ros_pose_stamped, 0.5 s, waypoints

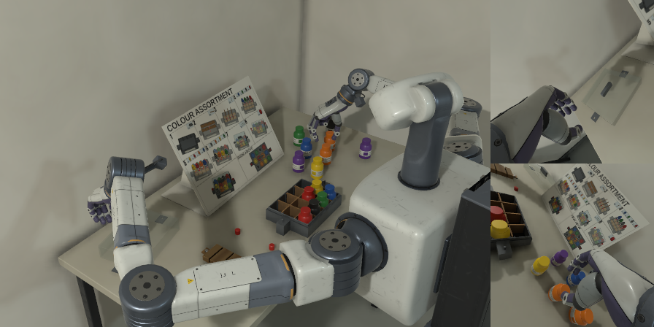R 609 -402 890, -1 1 -100, 70 72 0, 42, tips 15 18 124, 24 75 125, 6 75 125, -10 40 66, -22 39 60. L 615 370 972, 0 0 -100, -100 0 0, 30, tips 15 -24 124, 21 -69 126, 4 -69 125, -12 -70 122, -28 -72 109. Base. Camera -391 857 1833, 62 -56 -55, -68 -73 -2
right_pose: {position: {x: 0.6088, y: -0.4024, z: 0.8900}, orientation: {x: -0.376, y: -0.926, z: -0.001, w: 0.003}}
right_gripper: {position: 0.0422}
right_thumb: {thumb_x: 0.0148, thumb_y: 0.0181, thumb_z: 0.1244}
right_index: {index_x: 0.0241, index_y: 0.0753, index_z: 0.1254}
right_middle: {middle_x: 0.0063, middle_y: 0.0754, middle_z: 0.1252}
right_ring: {ring_x: -0.0097, ring_y: 0.0399, ring_z: 0.0660}
right_little: {little_x: -0.0215, little_y: 0.0392, little_z: 0.0598}
left_pose: {position: {x: 0.6154, y: 0.3699, z: 0.9715}, orientation: {x: 0.707, y: -0.707, z: 0.000, w: 0.000}}
left_gripper: {position: 0.0303}
left_thumb: {thumb_x: 0.0151, thumb_y: -0.0240, thumb_z: 0.1241}
left_index: {index_x: 0.0210, index_y: -0.0692, index_z: 0.1255}
left_middle: {middle_x: 0.0041, middle_y: -0.0694, middle_z: 0.1249}
left_ring: {ring_x: -0.0124, ring_y: -0.0696, ring_z: 0.1217}
left_little: {little_x: -0.0276, little_y: -0.0723, little_z: 0.1091}
base: {forward: 0.0000, left: 0.0000, turn_left: 0.000}

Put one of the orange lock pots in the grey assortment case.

right_pose: {position: {x: 0.6601, y: -0.4905, z: 0.8793}, orientation: {x: -0.424, y: -0.906, z: 0.000, w: 0.002}}
right_thumb: {thumb_x: 0.0148, thumb_y: 0.0176, thumb_z: 0.1243}
right_index: {index_x: 0.0241, index_y: 0.0754, index_z: 0.1254}
right_middle: {middle_x: 0.0062, middle_y: 0.0755, middle_z: 0.1256}
right_ring: {ring_x: -0.0098, ring_y: 0.0399, ring_z: 0.0662}
right_little: {little_x: -0.0209, little_y: 0.0390, little_z: 0.0594}
left_pose: {position: {x: 0.6156, y: 0.3698, z: 0.9713}, orientation: {x: 0.707, y: -0.707, z: 0.000, w: 0.001}}
left_thumb: {thumb_x: 0.0153, thumb_y: -0.0239, thumb_z: 0.1241}
left_index: {index_x: 0.0209, index_y: -0.0689, index_z: 0.1257}
left_middle: {middle_x: 0.0041, middle_y: -0.0687, middle_z: 0.1254}
left_little: {little_x: -0.0274, little_y: -0.0723, little_z: 0.1091}
